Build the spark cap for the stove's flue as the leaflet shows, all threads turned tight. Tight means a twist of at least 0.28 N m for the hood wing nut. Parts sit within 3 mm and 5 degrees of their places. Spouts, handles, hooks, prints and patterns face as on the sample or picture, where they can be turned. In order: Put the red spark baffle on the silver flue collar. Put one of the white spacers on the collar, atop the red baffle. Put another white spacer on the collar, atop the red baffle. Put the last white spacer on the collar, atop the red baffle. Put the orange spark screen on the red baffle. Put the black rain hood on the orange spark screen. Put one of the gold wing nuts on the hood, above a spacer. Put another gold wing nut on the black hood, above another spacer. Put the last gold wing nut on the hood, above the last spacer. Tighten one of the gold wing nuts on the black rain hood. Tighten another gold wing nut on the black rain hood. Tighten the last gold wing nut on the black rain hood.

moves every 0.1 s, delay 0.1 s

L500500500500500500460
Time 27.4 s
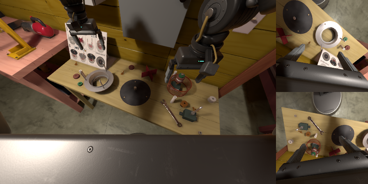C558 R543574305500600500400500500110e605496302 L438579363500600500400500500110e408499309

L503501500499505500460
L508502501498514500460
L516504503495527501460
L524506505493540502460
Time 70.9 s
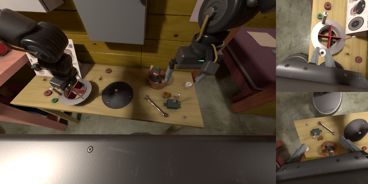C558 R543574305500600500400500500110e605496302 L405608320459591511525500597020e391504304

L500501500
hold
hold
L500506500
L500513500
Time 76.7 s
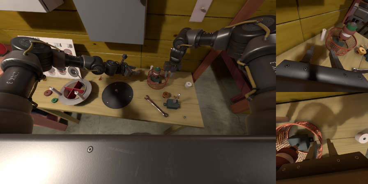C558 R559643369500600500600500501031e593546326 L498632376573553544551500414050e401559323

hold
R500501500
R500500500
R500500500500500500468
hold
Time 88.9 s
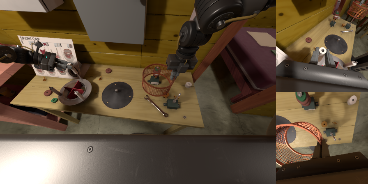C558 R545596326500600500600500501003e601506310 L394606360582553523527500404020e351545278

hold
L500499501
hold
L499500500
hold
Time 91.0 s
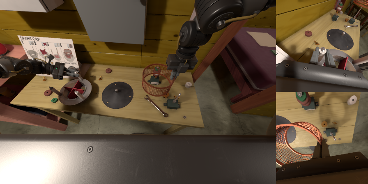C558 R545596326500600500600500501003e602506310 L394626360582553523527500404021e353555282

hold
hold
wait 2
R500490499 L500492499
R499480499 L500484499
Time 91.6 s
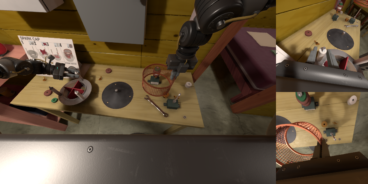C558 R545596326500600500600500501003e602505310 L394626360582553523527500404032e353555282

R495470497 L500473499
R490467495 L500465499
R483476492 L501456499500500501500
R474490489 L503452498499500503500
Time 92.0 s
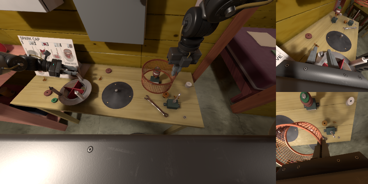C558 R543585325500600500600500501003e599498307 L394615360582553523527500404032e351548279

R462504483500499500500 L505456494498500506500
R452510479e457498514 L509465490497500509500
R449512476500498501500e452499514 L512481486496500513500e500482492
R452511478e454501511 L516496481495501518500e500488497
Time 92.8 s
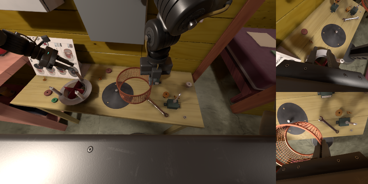C558 R515590312500600500600500503003e573498314 L406602347551585514527500404032e354531278

L528512463490500535500e539463543
R501500500 L522509470492501529500e543466542
L515507478494501520500
L510504485496500513500
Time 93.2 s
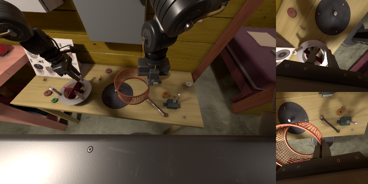C558 R514590312500600500600500503003e572498314 L416606333508600503527500404032e368518293

L505502492498500507500
L502501497499500502500
hold
L500500500
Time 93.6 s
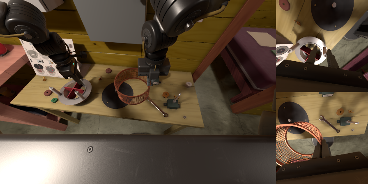C558 R514589312500600500600500503003e572498314 L418607330500600500527500404032e372517296

hold
B500500501
B500500506
B500500514
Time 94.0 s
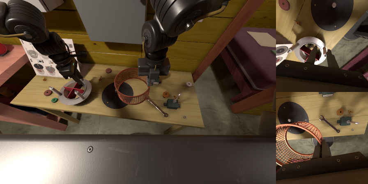C558 R514590312500600500600500503003e572498314 L418607330500600500527500404032e371517296

B500500522
L498500499 B500500528
B500500534
B500500541
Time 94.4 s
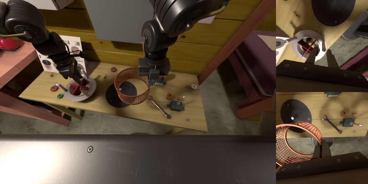C558 R514590312500600500600500503003e574498312 L418607330500600500527500404032e373517298

B500500548
R499499500 B500500553
L499500499 B500500558
R499499499500499500500 B500500563
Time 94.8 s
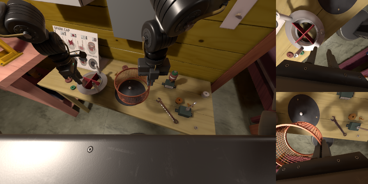C558 R514589312500600500600500503003e572498314 L418607330500600500527500404032e371517296

B500500568
B500500573
R499499500 B500500575
B500500577
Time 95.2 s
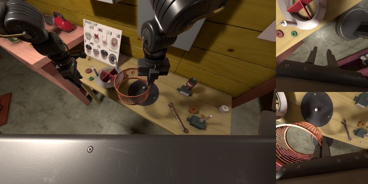C558 R514589312500600500600500504003e572498314 L418607330500600500527500404032e371517296

R500499500500500501500 B500500581
B500500582
B500500585
L499500499 B500500585
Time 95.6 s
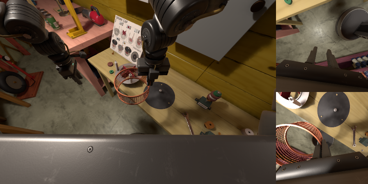C558 R514589312500600500600500504003e572498314 L418607330500600500527500404032e371517296

B500500585
B500500583
L501499499 B500500583
B500500580
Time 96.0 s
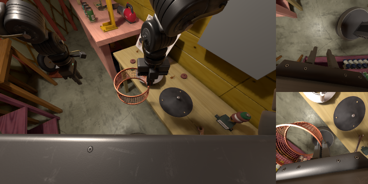C558 R514589312500600500600500504003e572498314 L417607330500600500527500404032e371517296

B500500578
B500500576
B500500572
B500500567
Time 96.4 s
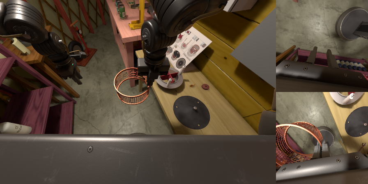C558 R514589312500600500600500504003e572498314 L417607330500600500527500404032e371517296

B500500564
L501499500 B500500558
R501500499 B500500552
L501500500 B500500546
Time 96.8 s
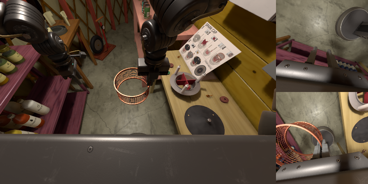C558 R514589312500600500600500504003e572498314 L418607330500600500527500404032e371517296

B500500540
R501499500 B500500534
L501499500 B500500527
B500500520
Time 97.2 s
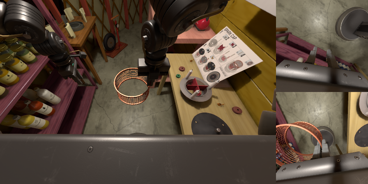C558 R514589312500600500600500504003e573498314 L418607330500600500527500404032e371517296

B500500513
R502499500 L502500501
B504500501
B512500499
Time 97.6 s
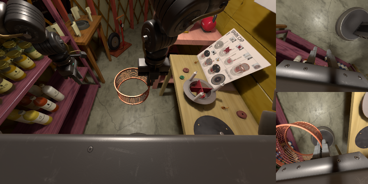C558 R514589312500600500600500504003e573498314 L418607331500600500527500404032e372517297

R500500501 B522500500
R499501503 B531500500
L499502503 B540500500
B548500499
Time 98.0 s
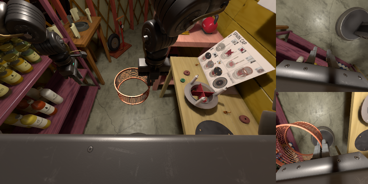C558 R514589312500600500600500504003e573498314 L418607331500600500527500404032e372517297

B555500499
B560500500
B564500500
B568500500
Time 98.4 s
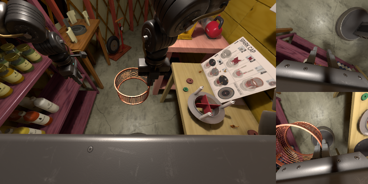C558 R514589312500600500600500504003e572498314 L418607330500600500527500404032e371517297

B568500500
B569500500
B567500500
B563500500
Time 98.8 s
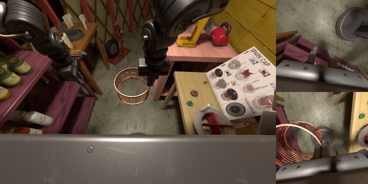C558 R514590312500600500600500504003e573498313 L418607330500600500527500404032e371517296

B559500499
B555500499
B547500500
B539500500
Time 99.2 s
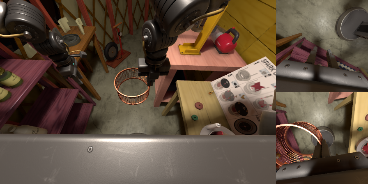C558 R514590312500600500600500504003e573498313 L418607330500600500527500404032e371517295

B531500500
B521500500
B511500500
B503500498
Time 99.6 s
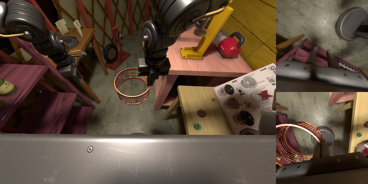C558 R514590312500600500600500504003e573498313 L418607330500600500527500404032e372517295

B500500494
B499500487
B500500479
B500500472
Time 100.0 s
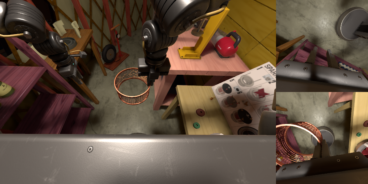C558 R514589312500600500600500504003e573498314 L418607330500600500527500404032e372517296

R502500501500501501500 L502500501 B500500465
B500500459
B500500453
L501499500 B500500448
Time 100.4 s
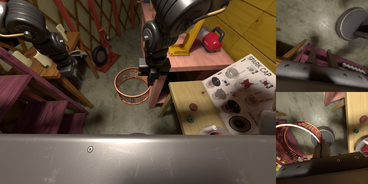C558 R514590312500600500600500503003e573498314 L418607330500600500527500404032e372517296

B500500442
B500500437
L501500500 B500500431
R501499499 B500500427
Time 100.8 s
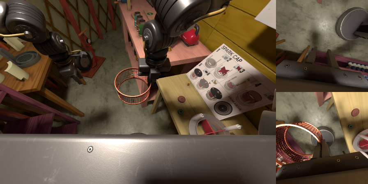C558 R514590312500600500600500503003e573498314 L418607331500600500527500404032e372517296

B500500426
B500500422
B500500419
B500500418
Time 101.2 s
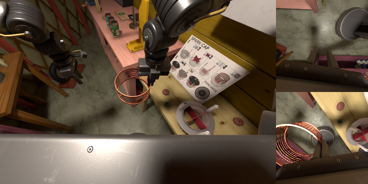C558 R514590312500600500600500503003e573498314 L418607331500600500527500404032e372517296

B500500417
B500500415
B500500416
B500500416
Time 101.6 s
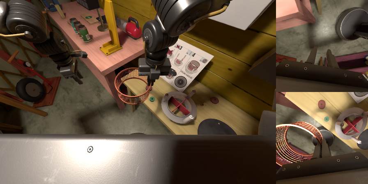C558 R514590312500600500600500503003e573498314 L418607331500600500527500404032e372517296

B500500416
B500500418
B500500421
B500500425
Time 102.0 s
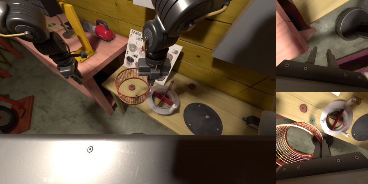C558 R514590312500600500600500503003e573498314 L418607331500600500527500404032e372517296

B500500427
R500499499500500500500 B500500431
B500500436
B500500440
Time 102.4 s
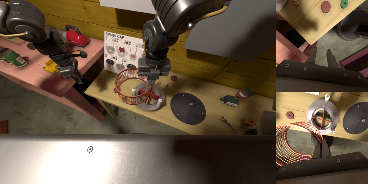C558 R514589312500600500600500503003e573498314 L418607331500600500527500404032e372517296

R499499500 B500500446
B500500453
L499500499 B500500458
B500500465
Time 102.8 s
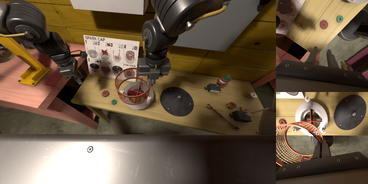C558 R514589312500600500600500503003e573498314 L418607331500600500527500404032e372517296

B500500471
B500500478
B500500485
R498499499 L498500499 B500500492
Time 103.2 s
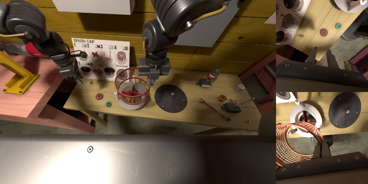C558 R514589312500600500600500503003e573498314 L418607330500600500527500404032e372517296

hold
hold
R500499500
L501499500
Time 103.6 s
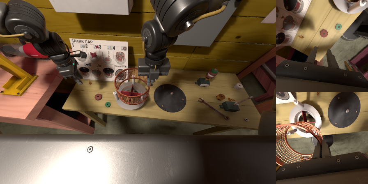C558 R514589312500600500600500503003e573498314 L418607330500600500527500404032e372517296

hold
R500500500
hold
hold
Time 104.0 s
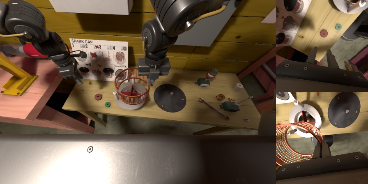C558 R514590312500600500600500503003e572498314 L418607330500600500527500404032e371517296

hold
hold
R500492501
R499485503
R496486509
